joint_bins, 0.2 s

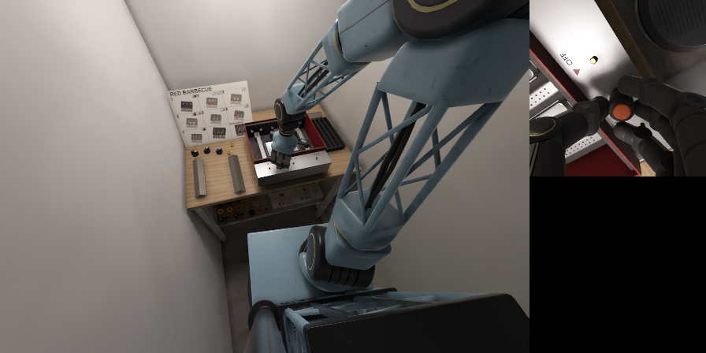R joints 15 12 24 134 -9 35 -136, 498 49 147, 0 0 -100, -87 49 0, 24, tips 0 -20 175, 30 8 174, 0 27 179, -30 7 174. Torso joints 497. Base. Camera 9 194 795, 53 -7 -84, -13 -99 0

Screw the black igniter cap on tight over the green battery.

117 127 116 129 132 126 192 15 128 125 129 128 129 129 128 129 129 128 129 129 128 128 128 128
